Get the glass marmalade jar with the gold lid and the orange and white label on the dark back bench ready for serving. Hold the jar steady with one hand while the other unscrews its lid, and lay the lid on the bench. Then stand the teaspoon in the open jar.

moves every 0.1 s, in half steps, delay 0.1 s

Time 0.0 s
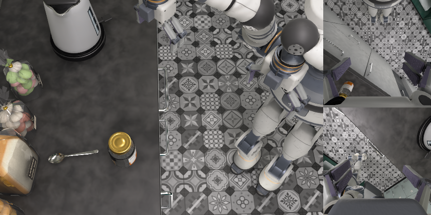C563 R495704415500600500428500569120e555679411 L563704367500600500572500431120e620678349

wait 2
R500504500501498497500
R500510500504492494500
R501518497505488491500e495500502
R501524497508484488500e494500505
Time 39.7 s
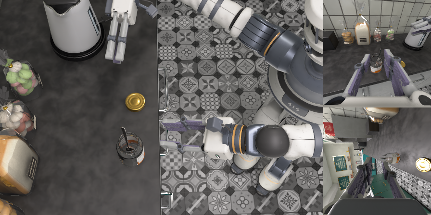C563 R469700396483536408505593536026e512727483 L502704342409536523523495597035e622685332

hold
hold
hold
hold
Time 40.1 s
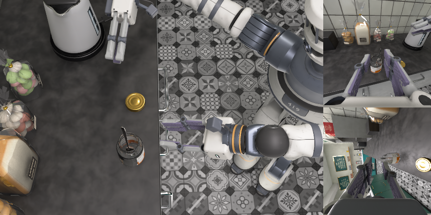C563 R469700396483536408505593536026e512727483 L502704342410536523523495597035e622685332

hold
hold
hold
hold
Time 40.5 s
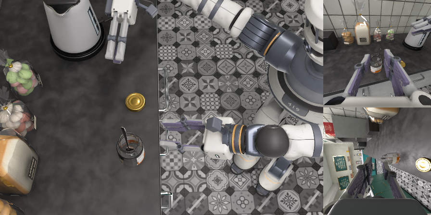C563 R469700396483536408505593536026e512727483 L502704342410536523523495597035e622685332

done
